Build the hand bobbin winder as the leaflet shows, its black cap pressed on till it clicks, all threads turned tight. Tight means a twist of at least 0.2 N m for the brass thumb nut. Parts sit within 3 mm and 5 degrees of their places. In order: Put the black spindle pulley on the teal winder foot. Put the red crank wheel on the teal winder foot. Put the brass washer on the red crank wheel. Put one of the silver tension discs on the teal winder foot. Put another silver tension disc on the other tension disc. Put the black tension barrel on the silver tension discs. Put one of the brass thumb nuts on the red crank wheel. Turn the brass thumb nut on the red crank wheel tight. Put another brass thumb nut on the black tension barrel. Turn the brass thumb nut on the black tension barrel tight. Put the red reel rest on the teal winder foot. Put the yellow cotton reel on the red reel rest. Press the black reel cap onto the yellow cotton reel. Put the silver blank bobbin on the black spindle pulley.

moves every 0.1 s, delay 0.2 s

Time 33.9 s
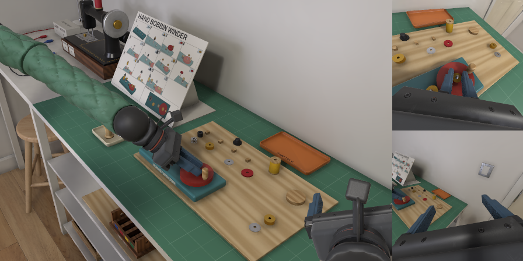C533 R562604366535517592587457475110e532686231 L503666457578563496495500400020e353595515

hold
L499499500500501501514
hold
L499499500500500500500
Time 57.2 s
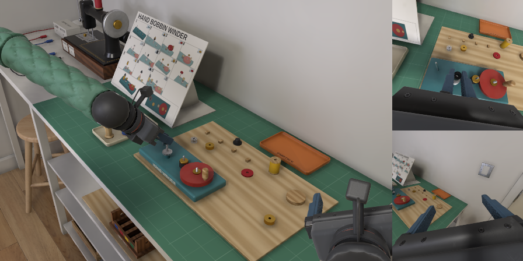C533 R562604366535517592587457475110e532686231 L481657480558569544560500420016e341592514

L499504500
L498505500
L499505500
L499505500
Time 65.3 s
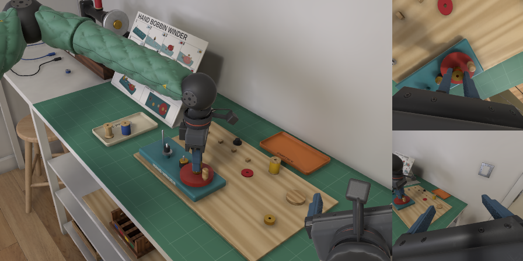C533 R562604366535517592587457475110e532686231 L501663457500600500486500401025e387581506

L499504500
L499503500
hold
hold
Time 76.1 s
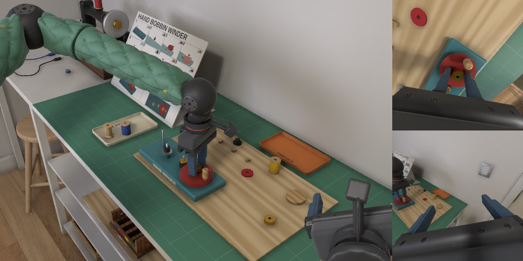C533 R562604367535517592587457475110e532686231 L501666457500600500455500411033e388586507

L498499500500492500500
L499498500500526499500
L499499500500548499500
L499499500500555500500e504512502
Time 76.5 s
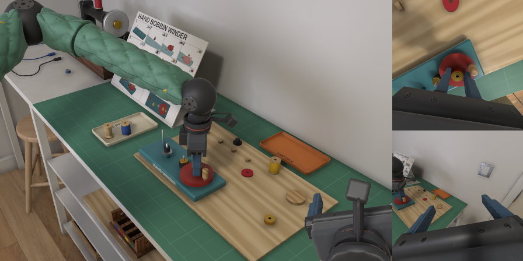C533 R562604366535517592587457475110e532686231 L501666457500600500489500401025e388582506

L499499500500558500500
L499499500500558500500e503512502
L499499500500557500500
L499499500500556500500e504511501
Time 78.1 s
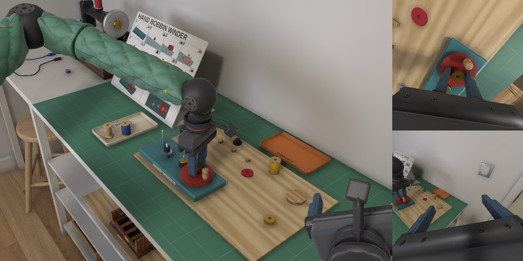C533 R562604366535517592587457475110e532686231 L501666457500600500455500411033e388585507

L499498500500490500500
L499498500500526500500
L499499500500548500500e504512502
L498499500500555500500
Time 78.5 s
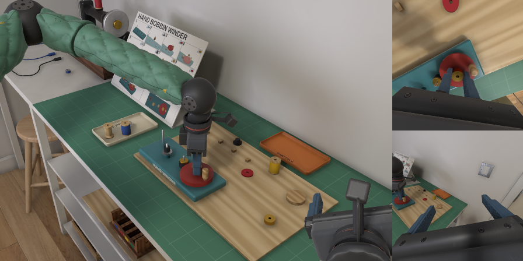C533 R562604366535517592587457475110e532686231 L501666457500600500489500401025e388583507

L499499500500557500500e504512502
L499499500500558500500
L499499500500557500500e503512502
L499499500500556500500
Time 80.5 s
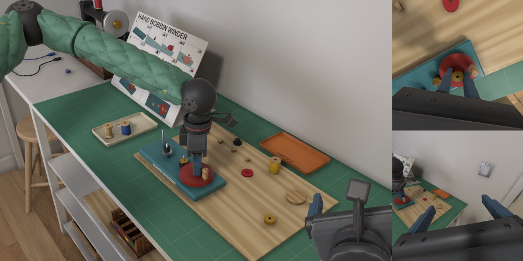C533 R562604366535517592587457475110e532686231 L501666457500600500489500401025e388583507

L499498500500556500500
L499498500500558500500e503512502
L499498500499558500500
L499498500499557500500e502511502
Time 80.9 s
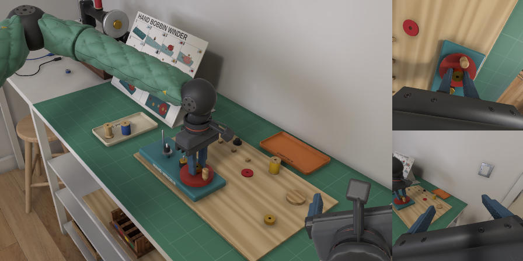C533 R562604366535517592587457475110e532686231 L501666457500600501422500437024e387587508

L499498501500552500500
L499498501500543500510
L499498501500509500509
L499498500500473500500e505497498
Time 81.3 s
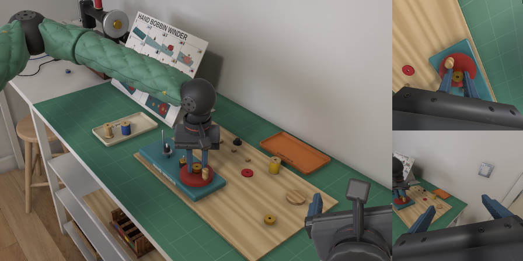C533 R562604366535517592587457475110e532686231 L501666457500600500401500511024e387591509

L499499499500453500500
L499498499500446500500e505493497
L499499500500443500500
L499499500501443500500
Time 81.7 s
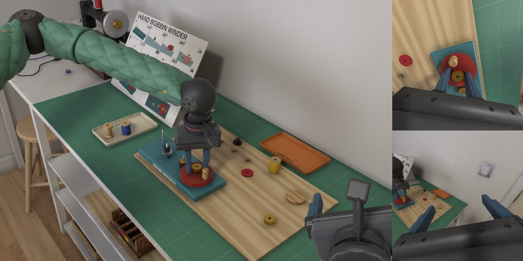C533 R562604366535517592587457475110e532686231 L501666457500600500404500473033e387590508

L499499500501443500500e506493497
L499498500500444499500
L499498500500447499500e504492497
L498499500500455500500
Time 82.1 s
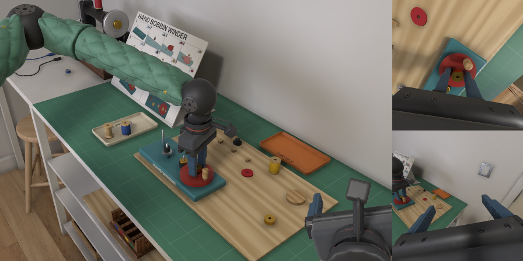C533 R562604366535517592587457475110e532686231 L501666457500600500456500410033e388586507

L498498500500472500500
hold
L499499500500498500500
L499499500
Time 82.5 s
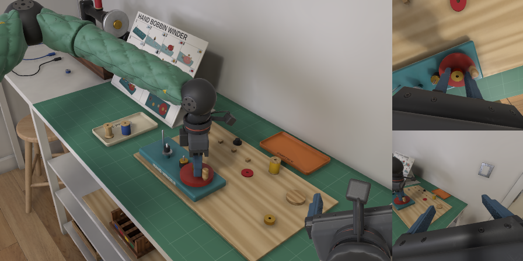C533 R562604366535517592587457475110e532686231 L501666457500600500508500400033e388583507

hold
L499498500500504500481
L499498500500520500500
L499499500500537500500e504508501
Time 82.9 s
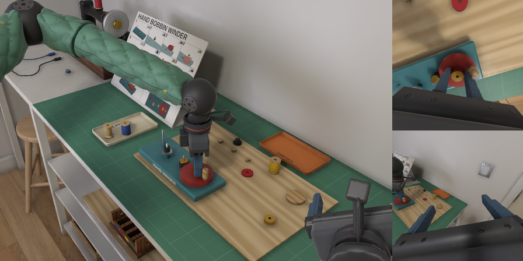C533 R562604366535517592587457475110e532686231 L501666457500600500508500400033e388583506

L498499500500549499500
L498499500500555500500
L498499500500556500500e503512502
L499499500500557500500
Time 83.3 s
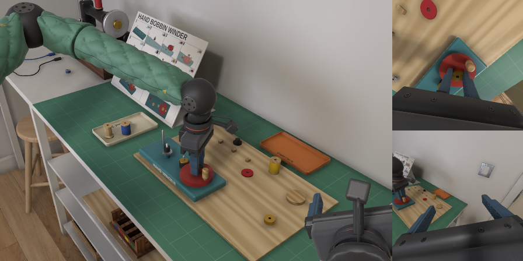C533 R562604366535517592587457475110e532686231 L501666457500600500454500411024e387585507

L499499500500556500500
L499499500500556500500e503512502
L499499501499554500500
L499499501499544500510e505508500
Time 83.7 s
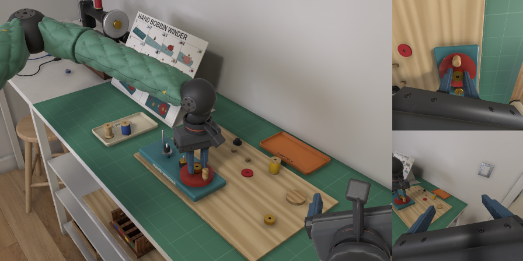C533 R562604366535517592587457475110e532686231 L501666457500600500403500474024e387589508

L499499501500509500509
L500499501500473500500
L499499500500452500500e505497498
L499498499500445500500
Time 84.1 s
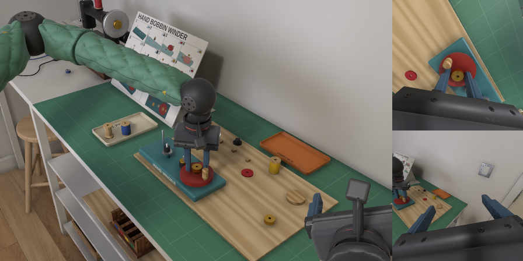C533 R562604366535517592587457475110e532686231 L501666457500600500401500510033e387591509

L499498499500443500500e505492497
L498499500500444500500
L498498500501442500500
L499498500501443500500e506491496
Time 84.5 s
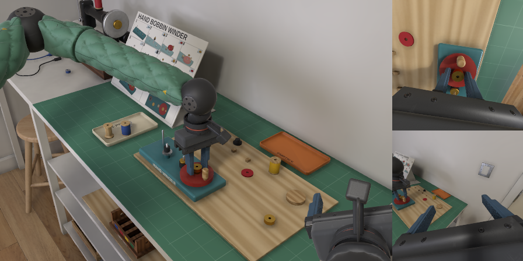C533 R562604366535517592587457475110e532686231 L501666457500600500422500437033e387588508

L499498500500446500500
L499499500500456500481
L498499500500491500500
L499499500500527499500e503507501
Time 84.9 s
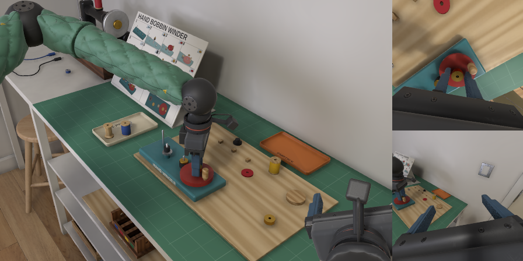C533 R562604366535517592587457475110e532686231 L501666457500600500491500400033e388584507

L499499500500548499500
L498499500500554500500
L499499500500557500500e504512502
L499499500500556500500
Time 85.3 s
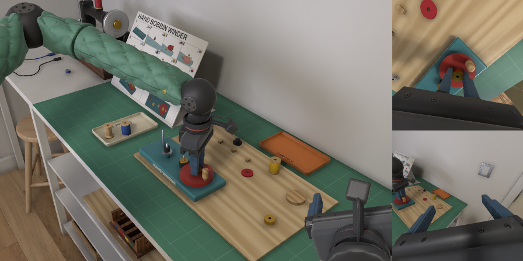C533 R562604366535517592587457475110e532686231 L501666457500600500453500412024e387585507

L499499500500556500500
L499499500500555500500e504511501
L499499500500553500500
L499499501500544500510
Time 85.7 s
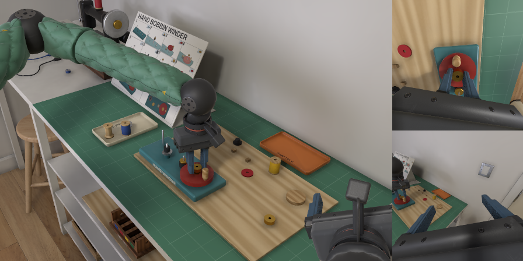C533 R562604366535517592587457475110e532686231 L501666457500600500403500474024e387589508

L499499501500509500509e505503499
L500499501500474500500
L499499500500452500500
L499498499500445500500e506494497
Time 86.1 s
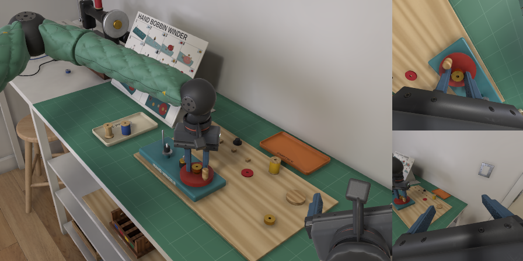C533 R562604366535517592587457475110e532686231 L501666457500600500401500511033e387591509

L499498499500443500500
L499498500500444500500e505492497
L498499500500443500500
L498498500500444499500
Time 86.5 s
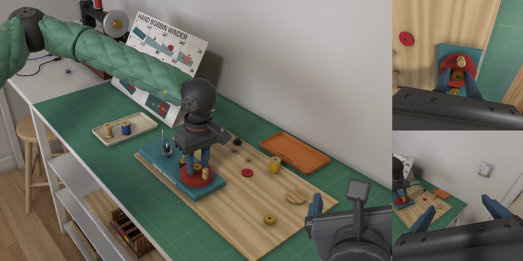C533 R562604366535517592587457475110e532686231 L501666457500600500423500436033e388588508

L499499500500447499500e504493497
L499498500500457500481
L499498500500491500500
L499499500500527500500
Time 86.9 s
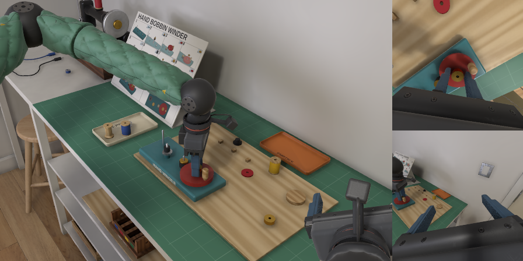C533 R562604366535517592587457475110e532686231 L501666457500600500491500400033e387584507

L498499500500548500500e503511502
L498499500500555500500
L498499500500558500500
L499499500500558500500e504513502
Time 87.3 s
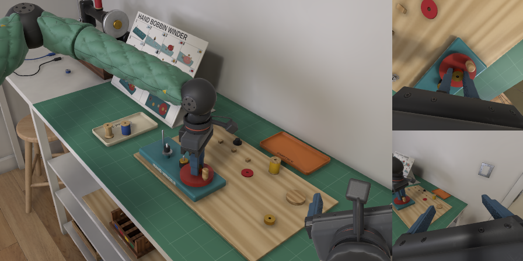C533 R562604366535517592587457475110e532686231 L501666457500600500454500411024e387585507

L499499500500557500500
L499499500500556500500e504510501
L499499501500553500500
L499499501500544500510
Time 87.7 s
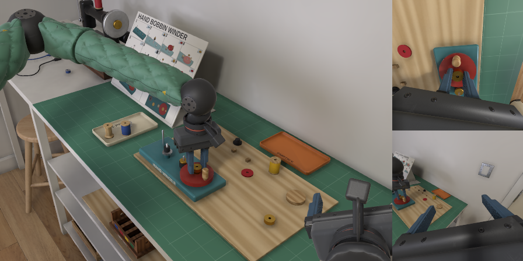C533 R562604366535517592587457475110e532686231 L501666457500600500403500474024e387589508

L499499501500510500509e505502499
L499499500500474500500
L499498499500452500500
L499498499500446500500e504495498
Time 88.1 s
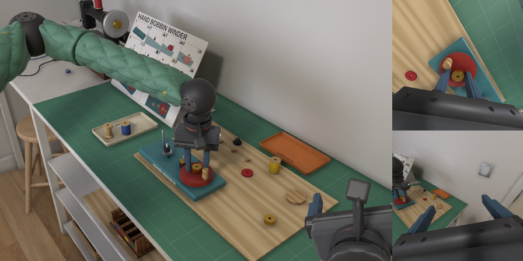C533 R562604367535517592587457475110e532686231 L501666457500600500400500510033e387591509

L499498500500444500500
L499498500500443500500
L499499500500443500500e505493497
L499499500500444499500
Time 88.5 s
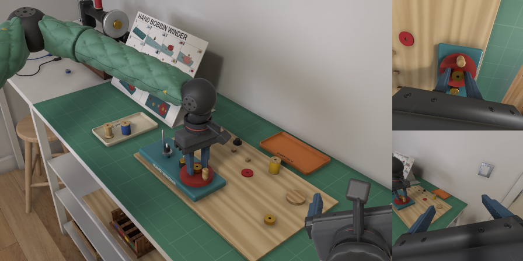C533 R562604366535517592587457475110e532686231 L501666457500600500423500436033e387588508

L498498500501446500500
L498499500500456500481e505495497
L499499500500491500500
L499499500500526500500
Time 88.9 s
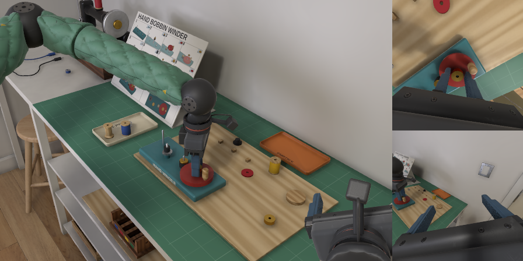C533 R562604366535517592587457475110e532686231 L501666457500600500490500400033e388585507

L499498500500547500500e504511502
L498498500500554500500
L498498500500556500500e503512502
L499498500499557500500
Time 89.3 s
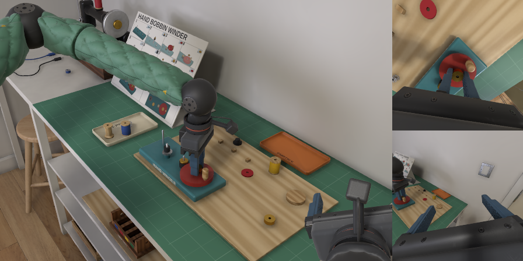C533 R562604366535517592587457475110e532686231 L501666457500600500453500412024e388585507

L499498500499558500500e502511502
L499498500499557500500
L499498501500553500500
L499498501500543500510e503508501
